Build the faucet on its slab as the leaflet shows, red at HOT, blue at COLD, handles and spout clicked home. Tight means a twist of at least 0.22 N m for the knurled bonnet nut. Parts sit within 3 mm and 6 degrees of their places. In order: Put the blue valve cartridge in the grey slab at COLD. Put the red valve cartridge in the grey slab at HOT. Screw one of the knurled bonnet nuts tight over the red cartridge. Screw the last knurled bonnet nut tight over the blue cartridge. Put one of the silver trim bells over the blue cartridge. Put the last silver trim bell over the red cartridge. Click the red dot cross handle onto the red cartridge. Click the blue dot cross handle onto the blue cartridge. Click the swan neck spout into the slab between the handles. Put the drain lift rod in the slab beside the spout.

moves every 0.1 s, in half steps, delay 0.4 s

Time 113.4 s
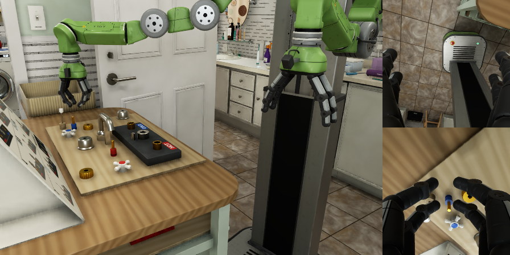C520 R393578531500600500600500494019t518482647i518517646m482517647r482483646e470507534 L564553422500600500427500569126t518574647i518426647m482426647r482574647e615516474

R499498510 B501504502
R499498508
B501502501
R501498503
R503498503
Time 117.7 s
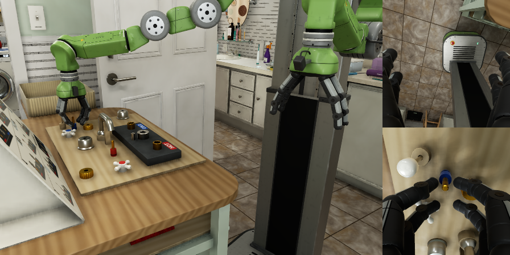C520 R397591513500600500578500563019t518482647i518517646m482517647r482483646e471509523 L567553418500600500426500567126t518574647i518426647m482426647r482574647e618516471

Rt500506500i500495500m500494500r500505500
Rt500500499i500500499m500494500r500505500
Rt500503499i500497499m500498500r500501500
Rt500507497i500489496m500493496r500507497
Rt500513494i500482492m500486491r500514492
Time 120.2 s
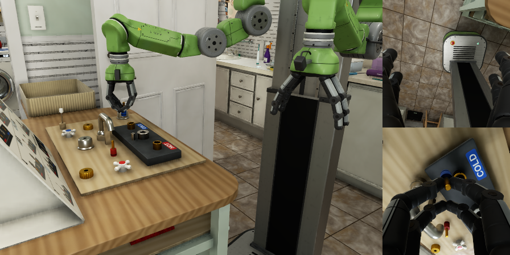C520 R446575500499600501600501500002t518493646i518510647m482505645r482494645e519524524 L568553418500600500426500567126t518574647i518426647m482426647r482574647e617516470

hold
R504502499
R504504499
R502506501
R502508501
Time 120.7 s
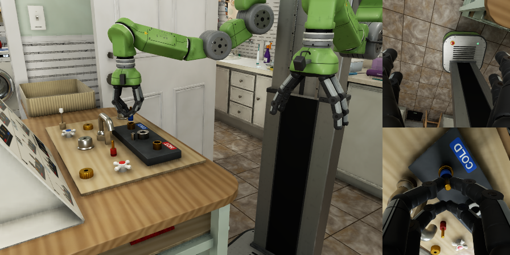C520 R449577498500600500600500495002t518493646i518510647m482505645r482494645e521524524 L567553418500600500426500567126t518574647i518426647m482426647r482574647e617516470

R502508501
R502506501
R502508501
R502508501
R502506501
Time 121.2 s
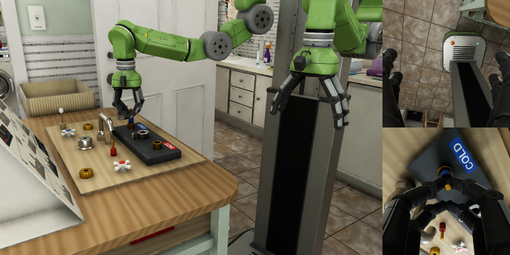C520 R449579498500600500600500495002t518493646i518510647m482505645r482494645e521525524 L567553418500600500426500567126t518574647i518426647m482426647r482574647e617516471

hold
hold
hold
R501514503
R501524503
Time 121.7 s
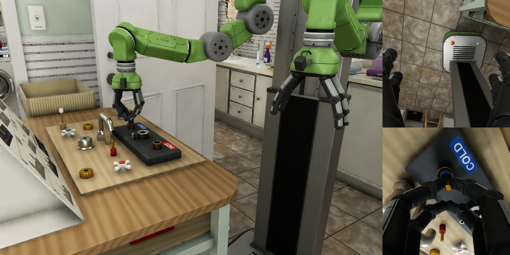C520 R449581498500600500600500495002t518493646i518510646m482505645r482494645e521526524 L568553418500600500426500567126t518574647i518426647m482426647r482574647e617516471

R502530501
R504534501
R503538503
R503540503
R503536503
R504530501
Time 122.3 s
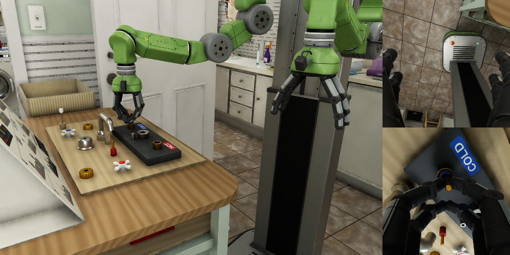C520 R449583498499600501600501495002t518493646i518511646m482505645r482494645e521527524 L568553418500600500426500567126t518574647i518426647m482426647r482574647e617516471

R504518501
R503504503
R503502503
hold
hold
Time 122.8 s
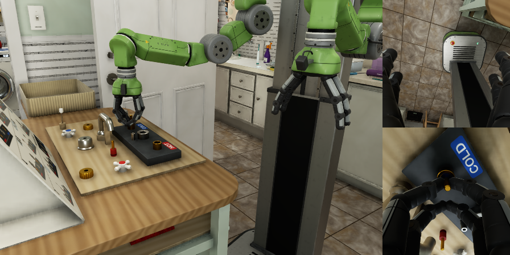C520 R449585498499600501600501495002t518492646i518510645m482505645r482494645e520528524 L568553418500600500426500567126t518574647i518426647m482426647r482574647e617516471

hold
R504502501t500507497i500489496m500491496r500509496
Rt500501500i500501500m500499500r500501500
R504500501t500499500m500501500r500499500
Rt500499500i500502500m500501500r500499500
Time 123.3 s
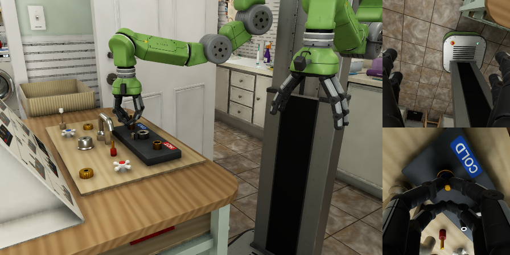C520 R449585498500600500600500495002t518492646i518510646m482505645r482494645e521528524 L568553418500600500426500567126t518574647i518426647m482426647r482574647e617516470

Rt500498499i500502499m500502499r500498499
R504496501t500498499i500503499m500502499r500498499
R502480501t500493499i500506500m500509500r500492500
R502462501t500492500i500504501m500509501r500492501
R503452492t500495500r500493501
R505454478t500499501m500504501
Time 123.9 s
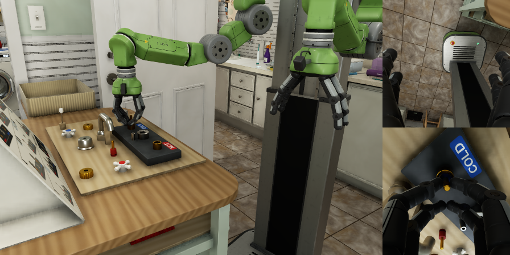C520 R449585498500600500600500495009t518488646i518513646m482508645r482491645e521528525 L567553418500600500426500567126t518574647i518426647m482426647r482574647e617516470

R509464453
R512472426
R506474399
R499476384
R485482392
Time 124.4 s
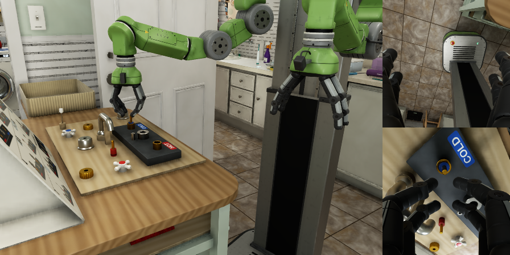C520 R450575493500600500600500495019t518482647i518517647m482517646r482483646e520524523 L568553418500600500426500567126t518574647i518426647m482426647r482574647e617516471

R477496410
R474522432
R477544450
R482550465
R487544477
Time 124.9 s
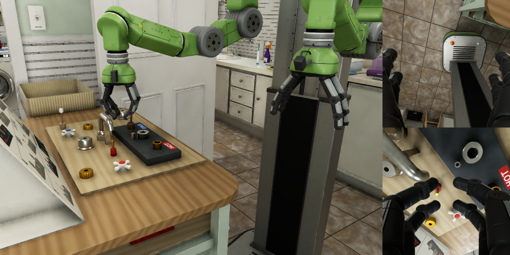C520 R448570466500600501600500495019t518483647i518517647m482517646r482483646e510520510 L567553418500600500426500567126t518574647i518426647m482426647r482574647e617516471

R493528489
hold
hold
hold
hold
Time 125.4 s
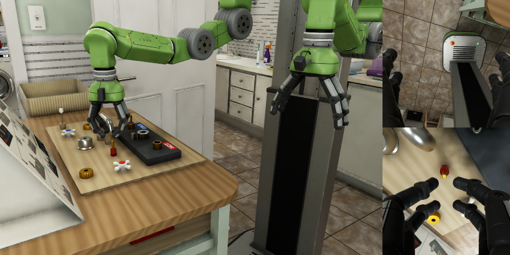C520 R444581456501600501600499495019t518483647i518517647m482517646r482483646e504522504 L567553418500600500426500567126t518574647i518426647m482426647r482574647e618516471

hold
R499500502
hold
R501500503
hold
hold
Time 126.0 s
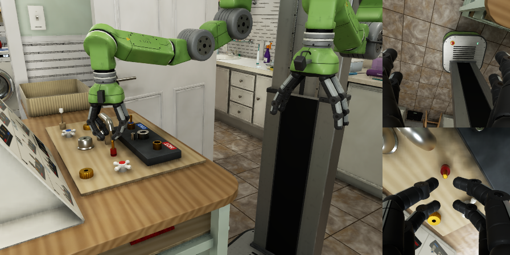C520 R444581456500600500600500495019t518483647i518517647m482517646r482483646e504523504 L568553418500600500426500567126t518574647i518426647m482426647r482574647e618516471

R502518501
R501538503
R501546503
R500542500
R502526501
hold
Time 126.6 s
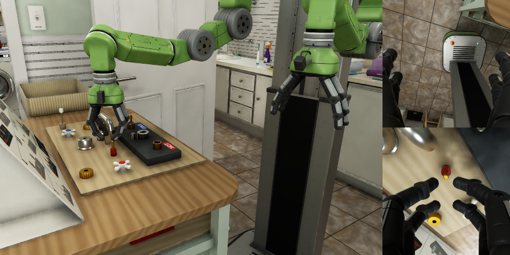C520 R444584457500600500600500495019t518483647i518517647m482517646r482483646e504524504 L568553418500600500426500567126t518574647i518426647m482426647r482574647e618516471

hold
hold
hold
hold
Rt500505500i500495500m500495500r500504500
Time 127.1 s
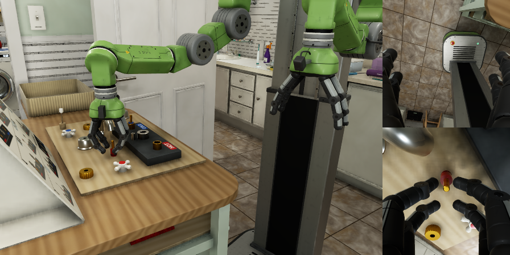C520 R443591457500600500600500495019t518483647i518517647m482517646r482483646e504526504 L567553418500600500426500567126t518574647i518426647m482426647r482574647e618516471

hold
Rt500506500i500495500m500495500r500504500
Rt500505500i500495500m500495500r500504500
Rt500505500i500495500m500495500r500504500
Ri500495500m500495500r500504500
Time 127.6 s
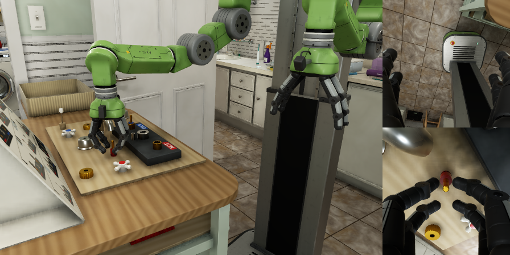C520 R443591457500600500600500495012t518486647i518514647m482514647r482485646e504526504 L567553418500600500426500567126t518574647i518426647m482426647r482574647e618516471

Rt500500499i500500499m500495500r500504500
Rt500500499i500500499m500495500r500504500
Rr500504500
Rt500502499i500497499m500498499r500501499
Rt500507497i500490496m500491495r500508496
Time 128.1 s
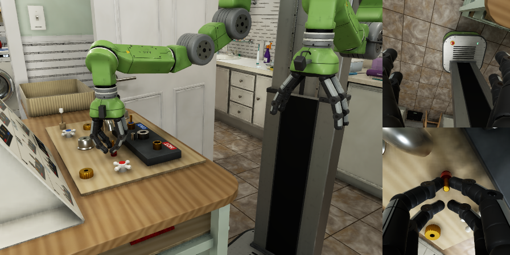C520 R443591457500600500600500495005t518490648i518511648m482508647r482490646e504526504 L568553418500600500426500567126t518574647i518426647m482426647r482574647e618516471

Rt500512495i500483492m500484491r500515492
Rt500514493i500479490m500481489r500519490
Rt500513494i500480491m500482490
R504490501
R508472501500498500500i500481491
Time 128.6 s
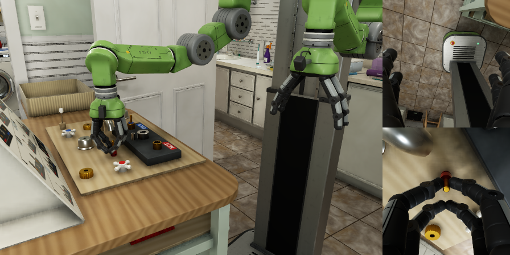C520 R443591457500600500600500495004t518491646i518510646m482505646r482493646e504526504 L568553418500600500426500567126t518574647i518426647m482426647r482574647e618516471

R521452501500488500500
R538436500500478500500
R552438501500470500500
R557446500500468500500
R567464501501462498500
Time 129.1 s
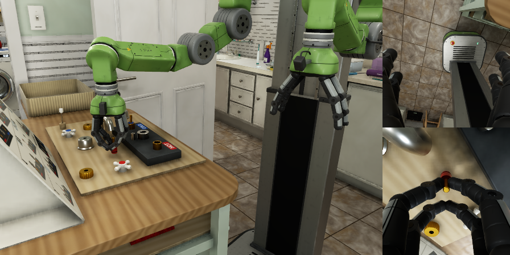C520 R445586457500600500600500498002t518491646i518510646m482504646r482493645e506525505 L567553418500600500426500567126t518574647i518426647m482426647r482574647e618516471

R580482501501454498500
R590498501501448498500
R593506499500446500500
R582510502500454500500
R560514503501466498500
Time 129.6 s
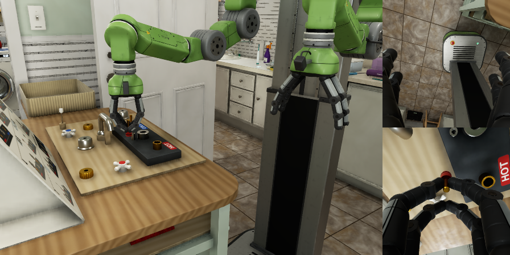C520 R461574457500600500595500530002t518491646i518510646m482504646r482493645e517524510 L568553418500600500426500567126t518574647i518426647m482426647r482574647e618516471

R535512501501480498500
R515506501
R504502501501498498500
hold
R500498500
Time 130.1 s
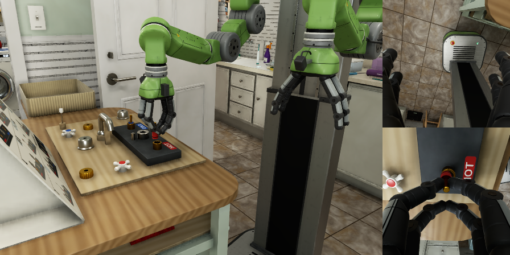C520 R479577457500600500578500562002t518491646i518510646m482504646r482493645e527526516 L568553418500600500426500567126t518574647i518426647m482426647r482574647e617516470

hold
R501500503
R499504502
R499506502
R500506500
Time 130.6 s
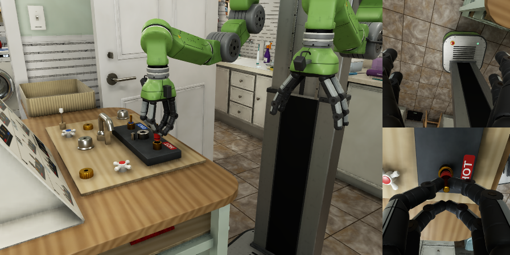C520 R479578457500600500578499563002t518491646i518510646m482504646r482493645e527525516 L567553418500600500426500567126t518574647i518426647m482426647r482574647e617516470

R502506501
R501506503
R501506503
R501508503499500502500
R502508501
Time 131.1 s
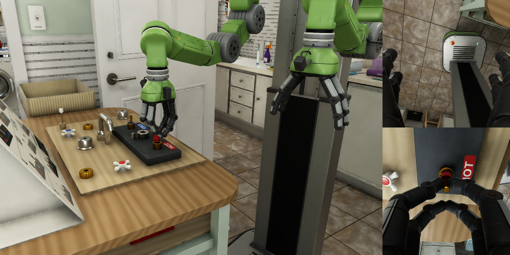C520 R479579457501600500578499563002t518491646i518510646m482504646r482493645e527526516 L568553418500600500426500567126t518574647i518426647m482426647r482574647e617516471

hold
hold
hold
R501514503
R501524503
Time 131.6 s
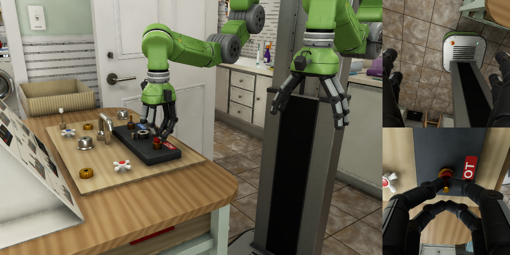C520 R479580457500600500578500563002t518491646i518509646m482504646r482493645e527527516 L568553418500600500426500567126t518574647i518426647m482426647r482574647e617516471

R501530503
R501534503
R501538503
R501538503
R501532503
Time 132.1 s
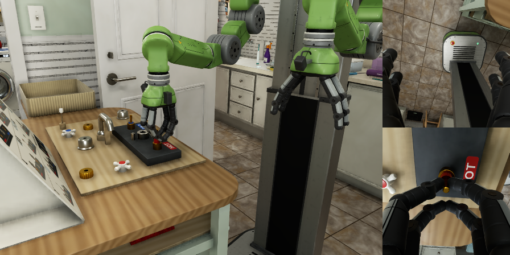C520 R479582457499600500578501563002t518491646i518509645m482504646r482493645e527527516 L568553418500600500426500567126t518574647i518426647m482426647r482574647e617516471

R501528504
R501516504
R501504504
R501502503
hold
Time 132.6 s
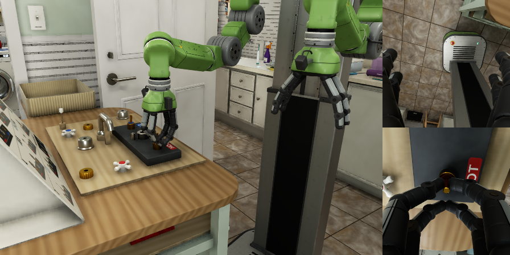C520 R479585456498600500578501563002t518492646i518509644m482504646r482493645e527529516 L568553418500600500426500567126t518574647i518426647m482426647r482574647e617516471

hold
hold
R501502503t500509496i500485494m500486493r500513494
Rt500503499i500495498m500495498r500505498
R501502503t500499500i500501500m500501500r500499500
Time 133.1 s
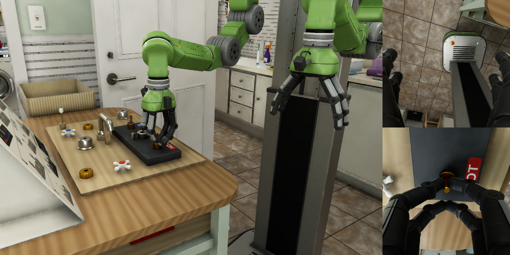C520 R479585456499600500578500563002t518492646i518510645m482504646r482493645e527529517 L568553418500600500426500567126t518574647i518426647m482426647r482574647e617516470

Ri500501500m500501500r500499500
R501500503t500498500i500502500m500502500r500498500
R501496503t500498500i500502500m500502500r500498500
R501482503t500494500i500506500m500507500r500494500
R499466502500498500500t500490500i500510500m500514500r500489500
R492456497500494500500
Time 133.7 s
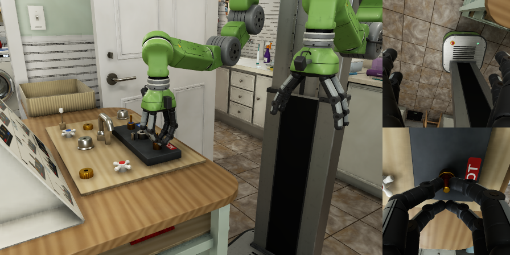C520 R479585456500600500578500563006t518490646i518511646m482506646r482491646e527529517 L568553418500600500426500567126t518574647i518426647m482426647r482574647e617516470

R484458491500486500500i500505500r500493500
R465472478500472500500i500501501r500496501
R446490467500456500500i500500501m500502501
R420504454500438500500
R403512444500424500500m500501500
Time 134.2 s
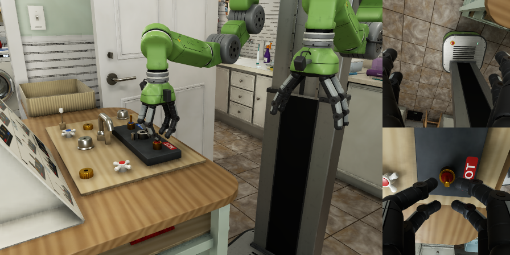C520 R478578456500600500576500565025t518479646i518521646m482518646r482481646e526525515 L568553418500600500426500567126t518574647i518426647m482426647r482574647e617516471

R394514437498416499500
R392514437497414501500
R398514441497418503500e412440429
R406512446497426503500e417438434
R430508458497442503500e433458448 Le499500497
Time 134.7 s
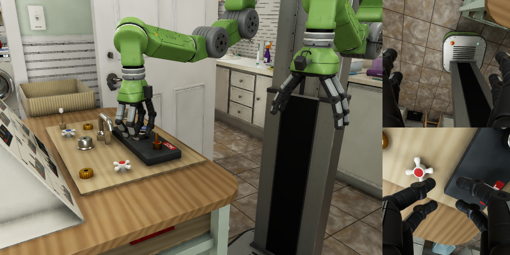C520 R459577445501600501533499594027t518479646i518521647m482521647r482479647e508517499 L568553418500600500426500567126t518574647i518426647m482426647r482574647e618516471

R451504471497458503500e454478466 Le499496497
R475500485497478503500e476488484
Re491496495
hold
hold
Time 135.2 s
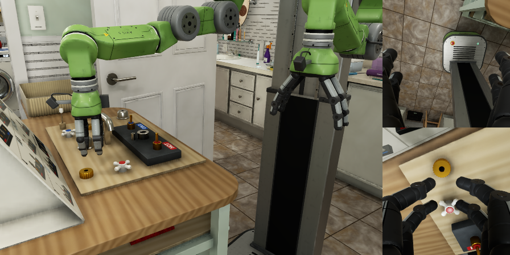C520 R436581430501600501470499595027t518479646i518521647m482521646r482479647e489504483 L567553418500600500426500567126t518574647i518426647m482426647r482574647e618516471

hold
hold
hold
R502498501
hold
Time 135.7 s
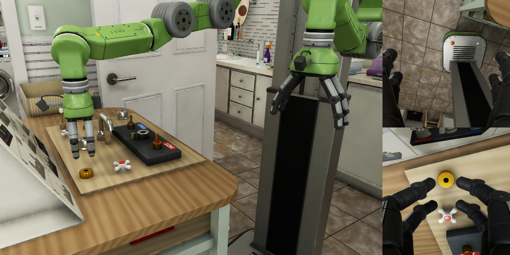C520 R434581429500600500464500593027t518479646i518521647m482521646r482479647e488504482 L568553418500600500426500567126t518574647i518426647m482426647r482574647e618516471

hold
R501498504 B500500501
R499498510500502500500 B500498505
R496498518500504500500 B499496510
R492498523500506500500 B499494514
R490498530500506500500 B499492517
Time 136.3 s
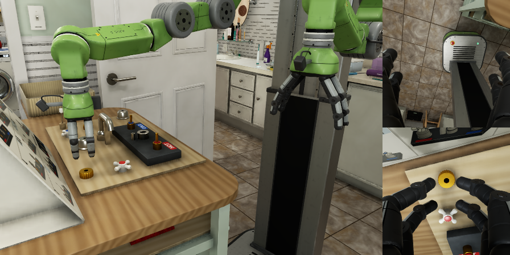C520 R434581429500600500464500593027t518479646i518521647m482521646r482479647e488504482 L568553418500600500426500567126t518574647i518426647m482426647r482574647e618516471

R489498532500508500500 B499491519
R490500530500508500500 B498492519
R491500527500506500500 B498493517
R495498522500506500500 B499494514
R497496514 B500496510
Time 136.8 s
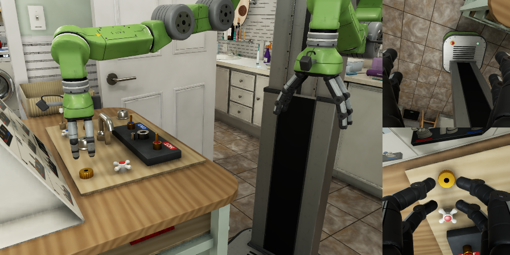C520 R434581429500600500464500593027t518479646i518521647m482521646r482479647e488506483 L571553419500600500423500563126t518574647i518426647m482426647r482574647e618516475

R500498506 B500498505
hold
R502498501
hold
hold
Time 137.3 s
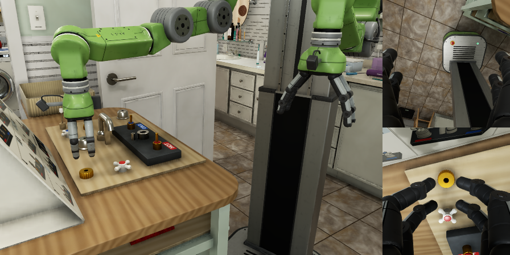C520 R434581429500600500464500593027t518479646i518521647m482521646r482479647e487507484 L573553421500600500420500560126t518574647i518426647m482426647r482574647e618516478

R503512503500488500500
R504526501500478500500
R504520501500484500500
hold
hold
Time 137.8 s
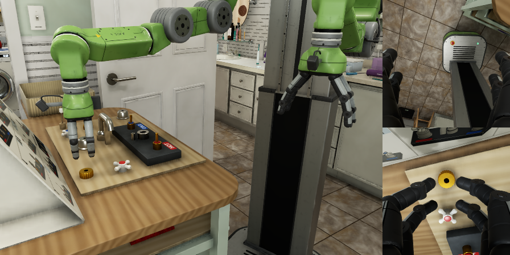C520 R434581429500600500463500593027t518479646i518521647m482521646r482479647e487507484 L573553421500600500420500560126t518574647i518426647m482426647r482574647e618516478

hold
hold
hold
R501522503
R502544501
R502554501
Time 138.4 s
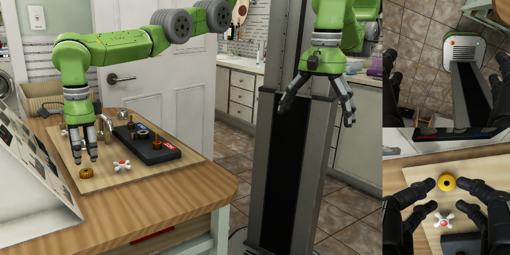C520 R434585429500600500455500589027t518479646i518521647m482521646r482479647e487508484 L573553421500600500420500560126t518574647i518426647m482426647r482574647e618516478

R500548500
R501530503
hold
hold
hold
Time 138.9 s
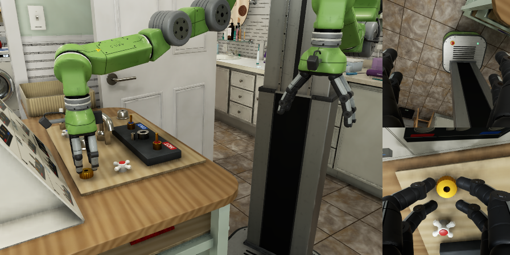C520 R434594429500600501455500589027t518479646i518521647m482521646r482479647e485510482 L573553421500600500420500560126t518574647i518426647m482426647r482574647e618516478

hold
hold
Rt500505500i500495500m500495500r500506500
Rt500510500m500490500
Rt500504500i500494500m500494500r500506500
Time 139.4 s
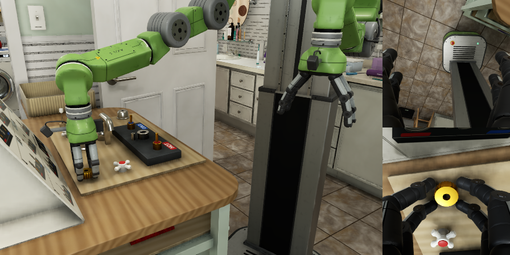C520 R434597429500600500455500589027t518479646i518521647m482521646r482479647e485511482 L573553421500600500420500560126t518574647i518426647m482426647r482574647e618516478

Rt500505500i500494500m500495500r500506500
Rt500501499i500499499m500498499r500502499
Rt500508497i500491496m500490496r500509496
Rt500513495i500483492m500481492r500517492
Rt500516493i500478490m500476489r500522490
R503488503500498500500m500478490r500521490
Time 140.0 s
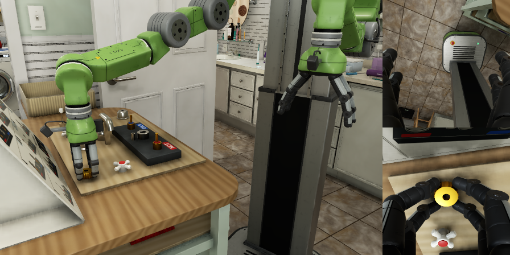C520 R434597429500600500455500589015t518484647i518516647m482516647r482484647e485511482 L573553421500600500420500560126t518574647i518426647m482426647r482574647e618516478

R507470504
R519450513500492500500
R534436526500484500500
R547434537500480500500
R552444540500476500500
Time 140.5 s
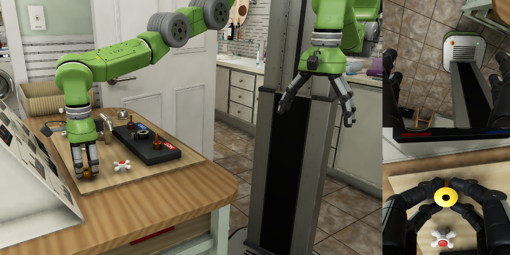C520 R434595429500600500454500589007t519489645i518512645m482512645r482488645e486511483 L573553421500600500420500560126t518574647i518426647m482426647r482574647e618516478

R563456546501470498500
R578468558503464499500
R591474568503458499500
R600474573503454499500
R598472573503454499500e578506577
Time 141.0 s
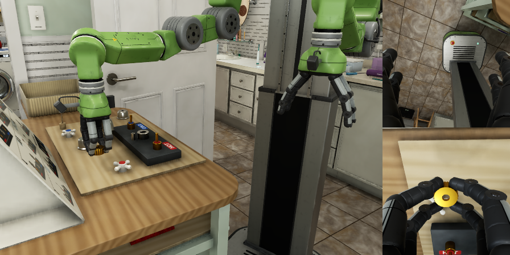C520 R444580437499600499440500580007t520489645i518512645m482512645r482488645e499514495 L573553421500600500420500560126t518574647i518426647m482426647r482574647e618516478

R592474571503456499500e570516570
R577480559503462499500e556518559
R558486542503472497500e539514542
R534492526501484496500e522506524
R515498511e508502509
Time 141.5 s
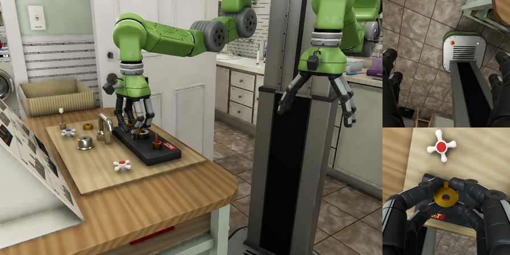C520 R467573454499600499415499552007t520489645i518512645m482512645r482488645e520518515 L573553421500600500420500560126t518574647i518426647m482426647r482574647e618516478

R503500503503498499500e500500500
hold
hold
R497514495
R496526488
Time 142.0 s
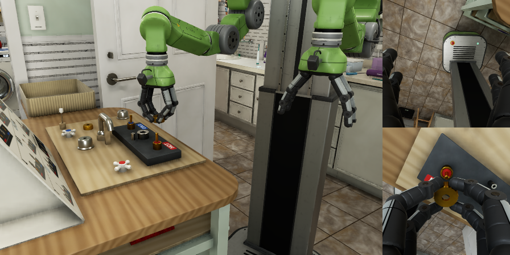C520 R478570462500600499407500536007t520489645i518512645m482512645r482488645e526520522 L573553421500600500420500560126t518574647i518426647m482426647r482574647e617516478

R496532488
R496532492
R499530497
R501528503
R501524503
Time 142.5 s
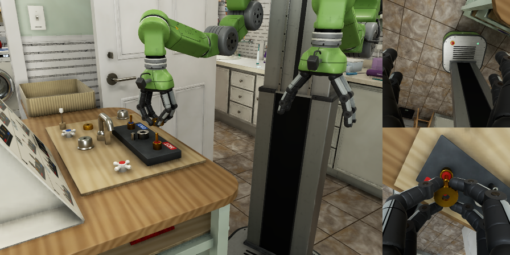C520 R477574461500600501407500536007t520489645i518512645m482512645r482488645e524522520 L573553421500600500420500560126t518574647i518426647m482426647r482574647e617516478

R501520503
R502518501
R501518503
R501516503
R501512503
